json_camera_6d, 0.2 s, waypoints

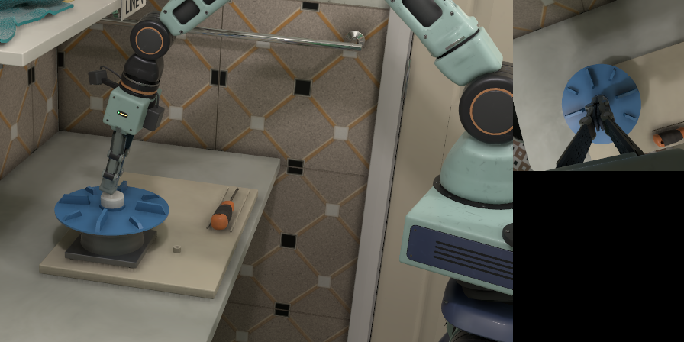R -256 19 1494, -32 85 42, 22 -36 91, 0. Base. Camera 752, 7 -92 -38
{"arm": {"position": [-0.256, 0.019, 1.494], "rotation": [-0.919, -0.386, 0.074, 0.224, -0.359, 0.906], "gripper": 0.000}, "base": [0.000, 0.000, 0.000]}

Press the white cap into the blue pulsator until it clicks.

{"arm": {"position": [-0.256, 0.022, 1.494], "rotation": [-0.920, -0.384, 0.075, 0.223, -0.358, 0.907], "gripper": 0.000}, "base": [0.000, 0.000, 0.000]}
